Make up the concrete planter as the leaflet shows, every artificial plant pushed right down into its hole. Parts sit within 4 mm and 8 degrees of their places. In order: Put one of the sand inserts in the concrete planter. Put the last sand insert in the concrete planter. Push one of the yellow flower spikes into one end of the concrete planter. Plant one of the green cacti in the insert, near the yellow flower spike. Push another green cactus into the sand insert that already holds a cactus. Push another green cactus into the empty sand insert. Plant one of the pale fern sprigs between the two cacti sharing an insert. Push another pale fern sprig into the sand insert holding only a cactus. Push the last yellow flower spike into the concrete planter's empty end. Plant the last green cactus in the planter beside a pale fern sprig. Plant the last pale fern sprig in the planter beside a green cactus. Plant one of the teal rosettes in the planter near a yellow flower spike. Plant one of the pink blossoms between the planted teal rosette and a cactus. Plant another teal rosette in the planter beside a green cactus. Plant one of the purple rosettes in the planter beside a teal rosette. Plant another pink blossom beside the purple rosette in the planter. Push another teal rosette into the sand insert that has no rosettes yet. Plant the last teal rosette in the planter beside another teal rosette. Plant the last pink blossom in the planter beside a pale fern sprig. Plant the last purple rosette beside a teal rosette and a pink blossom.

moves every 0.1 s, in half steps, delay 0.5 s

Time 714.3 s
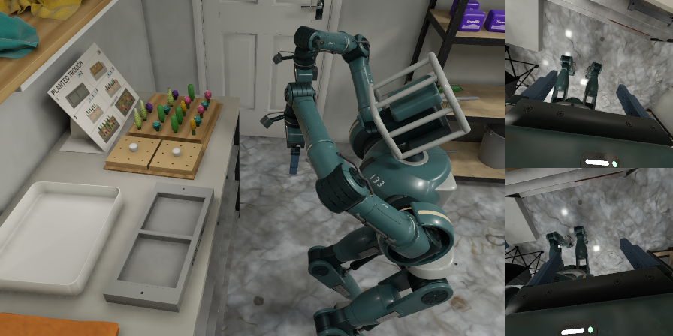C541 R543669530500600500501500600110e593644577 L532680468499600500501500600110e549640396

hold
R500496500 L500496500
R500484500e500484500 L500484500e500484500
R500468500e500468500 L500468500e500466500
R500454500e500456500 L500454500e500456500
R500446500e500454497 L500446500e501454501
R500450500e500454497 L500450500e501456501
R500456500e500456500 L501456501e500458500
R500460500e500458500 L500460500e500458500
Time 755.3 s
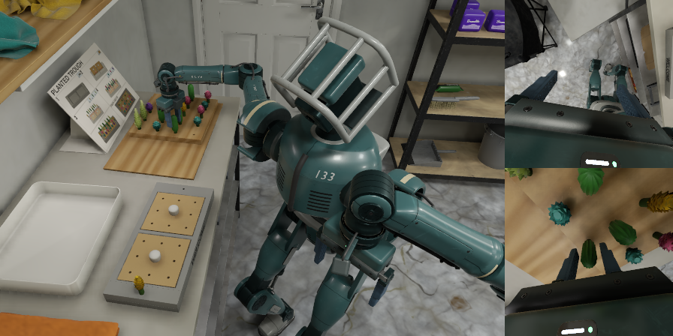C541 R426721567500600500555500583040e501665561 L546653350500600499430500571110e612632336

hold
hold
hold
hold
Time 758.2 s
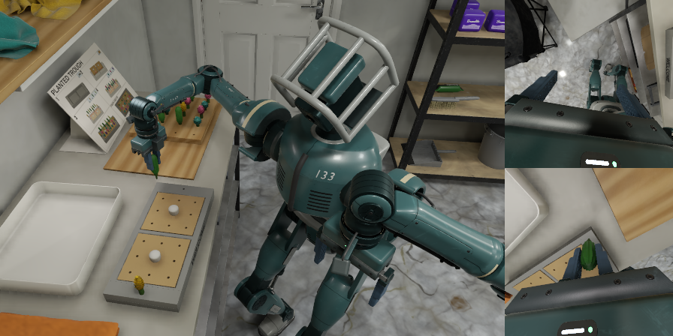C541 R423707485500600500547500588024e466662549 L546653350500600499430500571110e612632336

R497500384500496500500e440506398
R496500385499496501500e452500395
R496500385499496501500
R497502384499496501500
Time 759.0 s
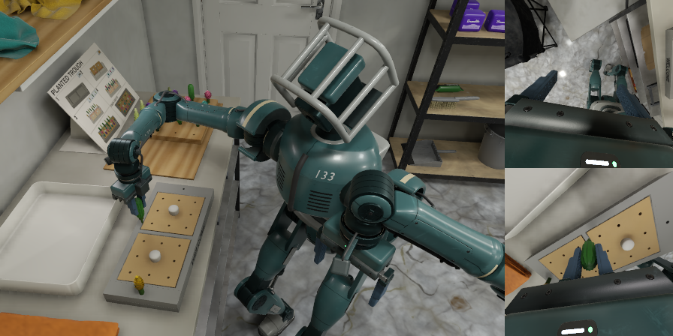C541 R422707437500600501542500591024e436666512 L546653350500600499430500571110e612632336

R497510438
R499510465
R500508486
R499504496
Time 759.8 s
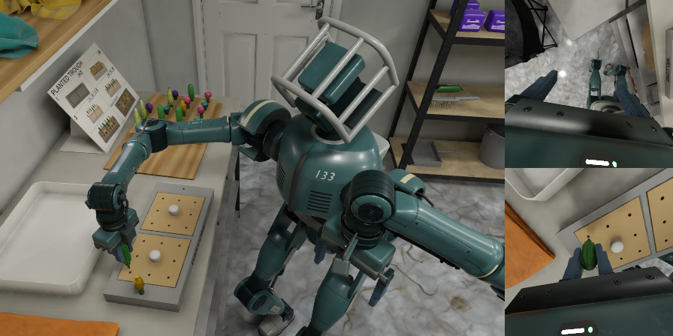C541 R421709402499600500540500592024e431667475 L546653350500600499430500571110e612632336

R499522501
R499524501
R500526500
R500528500
R501526501
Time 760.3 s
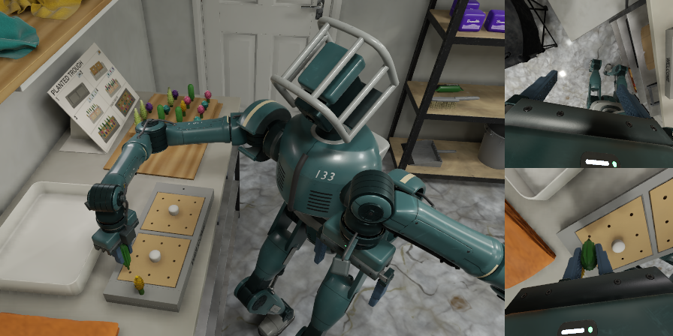C541 R420710401499600500540500592024e431667475 L546653350500600499430500571110e612632336

R501520501
R500512500
hold
hold
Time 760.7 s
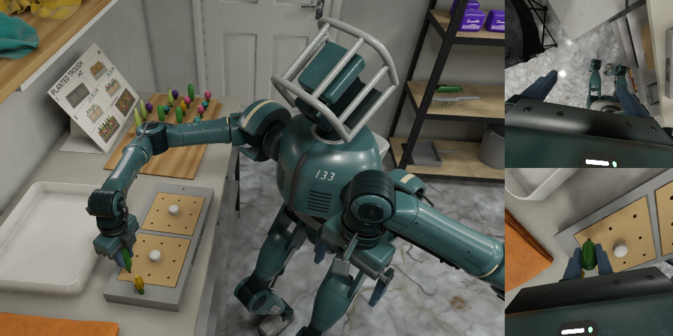C541 R420715401500600500540500592024e431670475 L546653350500600499430500571110e612632336

hold
R500506500500500500510
hold
hold
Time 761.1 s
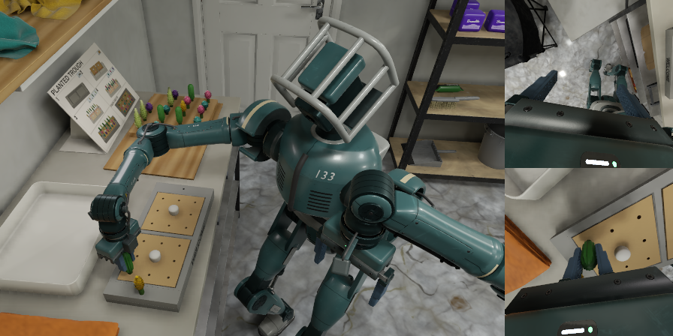C541 R420719402500600500540500592024e431671476 L546653350500600499430500571110e612632336

hold
R500488500
R499470501
R499442501
R500416500
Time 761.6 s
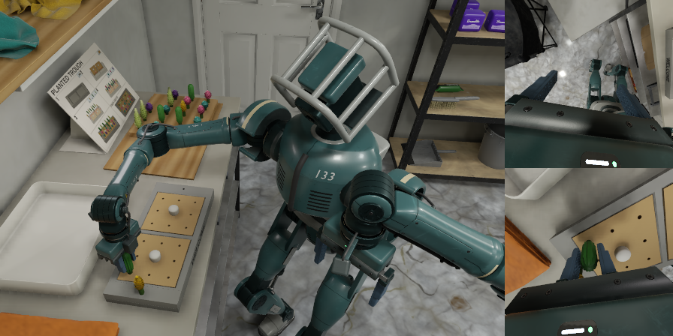C541 R420720402500600500540500592034e431672476 L546653350500600499430500571110e612632336

R499410510
R500426528501502499500
R496452558500504500500
R493480586500506500500
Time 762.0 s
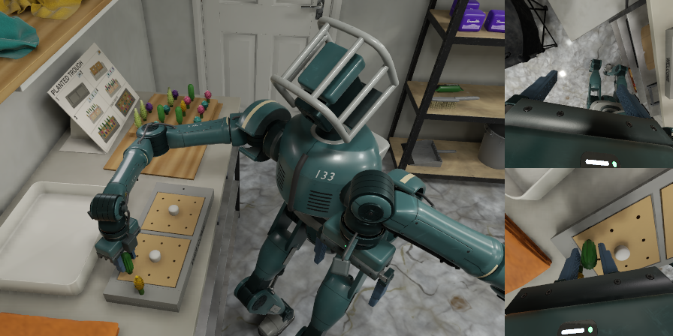C541 R420717402500600500540500592034e431670476 L546653350500600499430500571110e612632336

R493500606500506500500
R495504613501506499500
R493504617501506499500
R493504615501508499500
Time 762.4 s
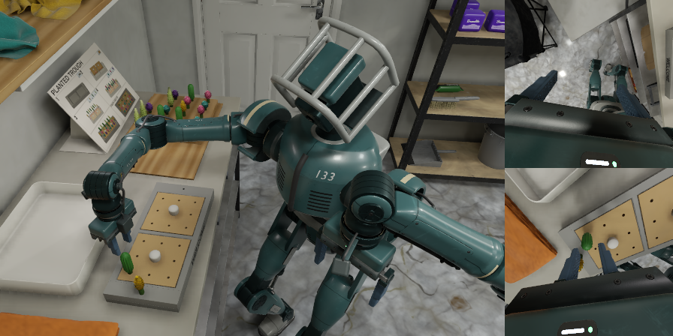C541 R420701404500600500540500592034e431664477 L546653350500600499430500571110e612632336

R493504615501508499500
R492504613500510500500
R492504613500510500500
R493504615501510499500
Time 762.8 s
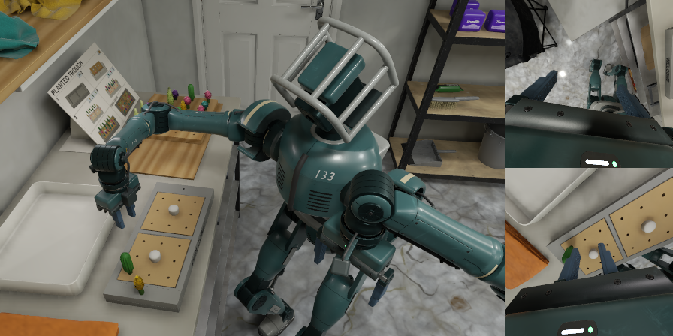C541 R419698425500600500544500590034e431664496 L546653350500600499430500571110e612632336

R493504615501510499500
R493504615501510499500
R493504615500510500500
R492502613500510500500e568496565
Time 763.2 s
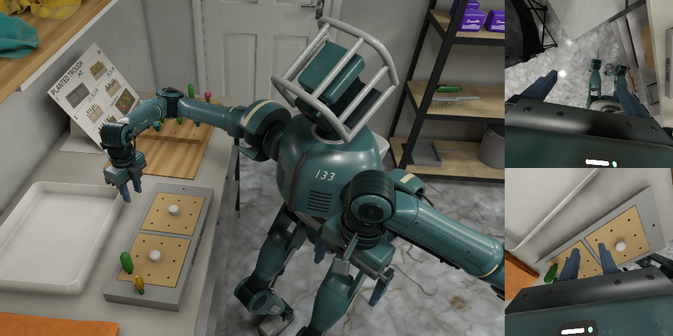C541 R417699449500600500549500587034e438665518 L546653350500600499430500571110e612632336

R492502616501510501500e568500556
R493504617503510500500e565504548
R493504615501510499505
R493504615501512499500
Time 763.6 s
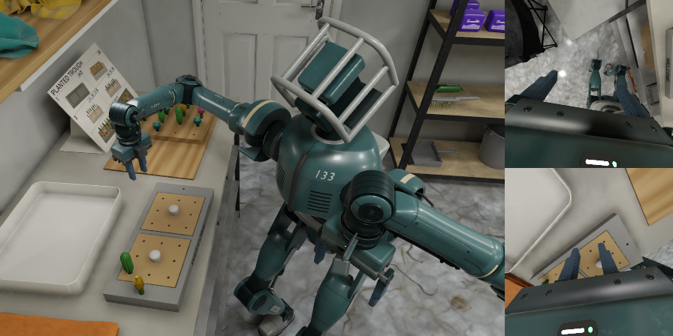C541 R416700473501600500555500583034e451663537 L546653350500600499430500571110e612632336

R493502615501512501500
R493504615501510501500
R492504616500510500500e547478518
R492504613500510500500e540480514
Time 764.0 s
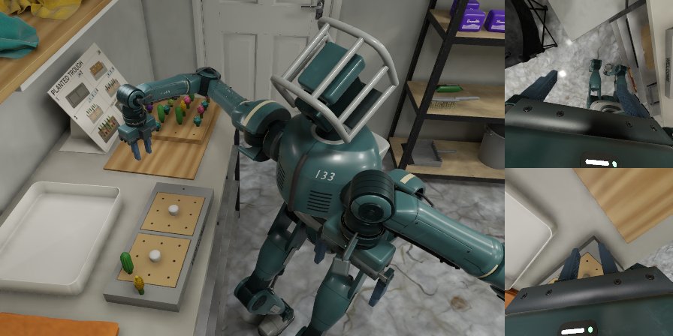C541 R415701496500600500561500579034e466663549 L546653350500600499430500571110e612632336

R492502613501510501500e530490510
R493502615501508501500e521496507
R493504615503508500500e513500504
R493504612501508499500
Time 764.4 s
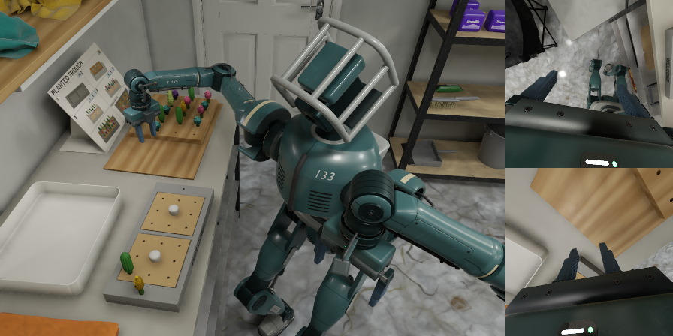C541 R413702521500600500567500574039e478662556 L546653350500600499430500571110e612632336

R493506615500508500500
R492506613501506501500
R492506607503506500500
R492508596
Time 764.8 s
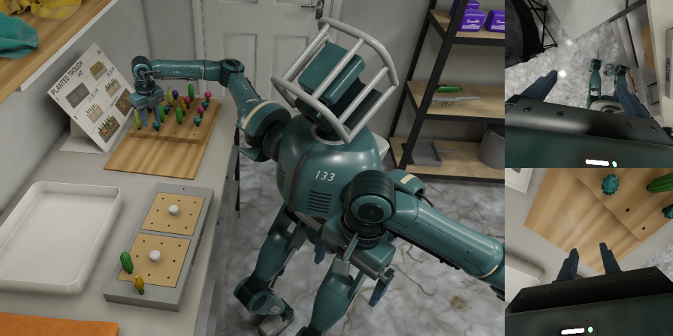C541 R412703545500600499572500569039e485659558 L546653350500600499430500571110e612632336

R493512575501504501500
R496512550
R497510523
hold
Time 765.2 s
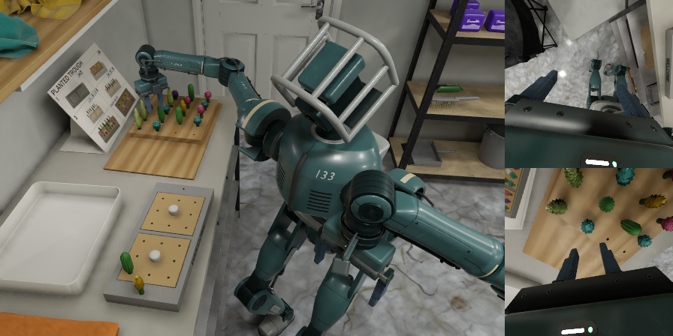C541 R411704569501600499576500565039e484659558 L546653350500600499430500571110e612632336

hold
hold
R500500500
R500506500
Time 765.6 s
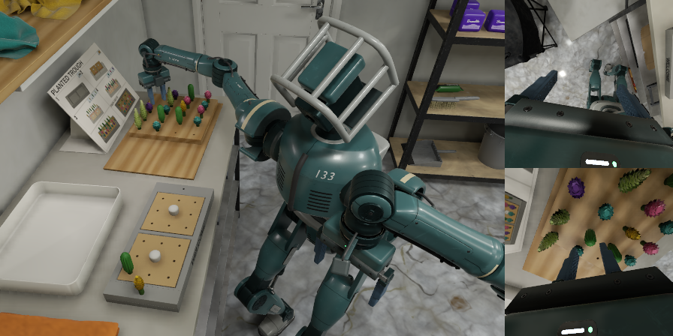C541 R410706585500600499578500563039e478659555 L546653350500600499430500571110e612632336

R501516499e500512503
R501530499
R501548499
R501556499
